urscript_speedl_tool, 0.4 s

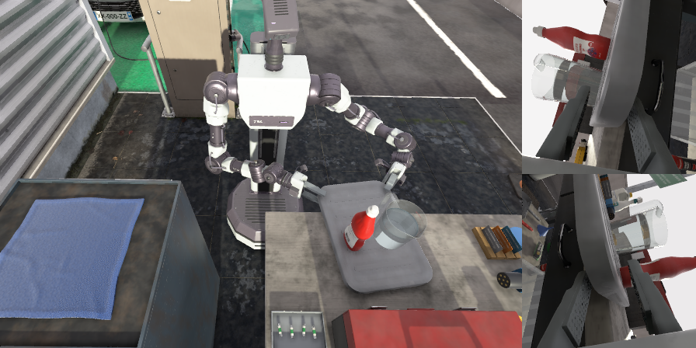R 253 839 531, 84 0 -54, 0 -100 0, 46. L 494 841 556, -59 -1 -81, -1 100 0, 46. Camera 1753, 1 79 61, 100 -1 0

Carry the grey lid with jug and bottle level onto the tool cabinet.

speedl(in_tool([-0.033, -0.001, 0.022, 0.01, -0.44, 0.00]), a=5) # right
rq_move(143) # right
speedl(in_tool([-0.026, 0.001, 0.024, 0.00, 0.58, 0.00]), a=5) # left
rq_move(143) # left
